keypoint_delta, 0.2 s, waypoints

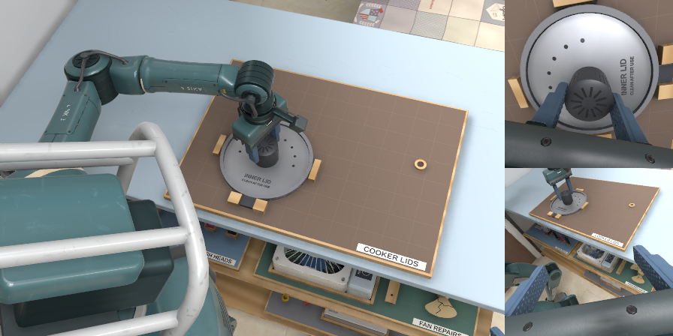R 192 760 156, -28 52 81, 94 -1 34, 110. L -70 945 619, 0 100 1, -67 1 -74, 54. Base. Camera 1013, -9 85 51, 99 10 0

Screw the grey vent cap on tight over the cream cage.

R500500500 L501501499490499526506501474 B500500500
